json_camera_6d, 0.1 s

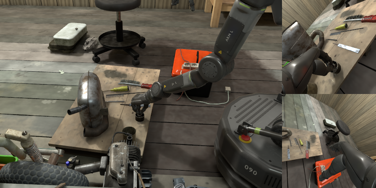R 197 -414 1215, 0 82 58, -65 -44 62, 96, tips 15 -12 123, 21 106 124, 4 106 125, -13 107 122, -28 104 102. L -5 87 1305, -8 79 61, 84 38 -38, 1, tips 15 -39 124, 24 -56 125, 6 -55 125, -10 -43 56, -22 -42 51. Camera 965, 0 -82 -58
{"right": {"position": [0.197, -0.414, 1.215], "rotation": [-0.757, 0.377, -0.534, -0.653, -0.436, 0.619], "gripper": 0.096, "thumb": [0.015, -0.012, 0.123], "index": [0.021, 0.106, 0.124], "middle": [0.004, 0.106, 0.125], "ring": [-0.013, 0.107, 0.122], "little": [-0.028, 0.104, 0.102]}, "left": {"position": [-0.005, 0.087, 1.305], "rotation": [0.538, -0.485, 0.690, 0.840, 0.384, -0.384], "gripper": 0.001, "thumb": [0.015, -0.039, 0.124], "index": [0.024, -0.056, 0.125], "middle": [0.006, -0.055, 0.125], "ring": [-0.010, -0.043, 0.056], "little": [-0.022, -0.042, 0.051]}}

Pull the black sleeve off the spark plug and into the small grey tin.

{"right": {"position": [0.197, -0.414, 1.215], "rotation": [-0.757, 0.377, -0.534, -0.654, -0.436, 0.618], "gripper": 0.096, "thumb": [0.015, -0.012, 0.123], "index": [0.021, 0.106, 0.124], "middle": [0.004, 0.106, 0.125], "ring": [-0.013, 0.107, 0.122], "little": [-0.028, 0.104, 0.102]}, "left": {"position": [-0.005, 0.088, 1.305], "rotation": [0.538, -0.484, 0.690, 0.839, 0.384, -0.385], "gripper": 0.001, "thumb": [0.016, -0.043, 0.123], "index": [0.023, -0.053, 0.124], "middle": [0.006, -0.053, 0.124], "ring": [-0.010, -0.043, 0.056], "little": [-0.021, -0.042, 0.051]}}
